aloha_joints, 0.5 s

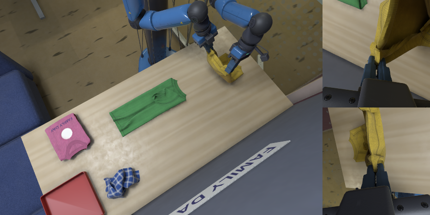R joints -33 -4 130 7 -103 35, 385 14 255, 27 32 -91, 6 -95 -32, 7. L joints -16 16 106 16 -107 -152, 526 29 254, 17 -32 -93, -7 94 -34, 8. Torso joints 796. Base. Camera 714 -448 993, -25 15 -96, 51 86 0
[-0.275, 0.284, 1.853, 0.279, -1.868, -2.652, 0.08, -0.569, -0.063, 2.276, 0.131, -1.792, 0.615, 0.07, 0.796, 0.000, 0.000, 0.000]

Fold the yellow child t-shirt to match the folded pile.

[-0.152, 0.313, 2.001, 0.442, -1.913, -2.603, 0.07, -0.555, 0.036, 2.377, 0.199, -1.861, 0.671, 0.06, 0.796, 0.000, 0.000, 0.000]
